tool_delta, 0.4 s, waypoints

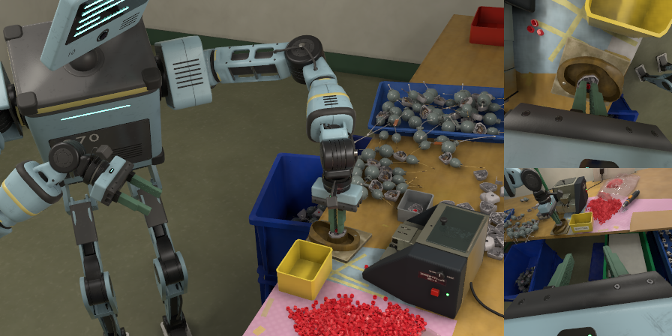R -291 865 1200, 84 49 -22, -26 1 -97, 55. L 133 1029 1274, 0 100 -1, -89 0 45, 8. Camera 1075, -4 55 83, 100 7 0

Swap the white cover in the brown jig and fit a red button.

R500500500 L500500499500501500512
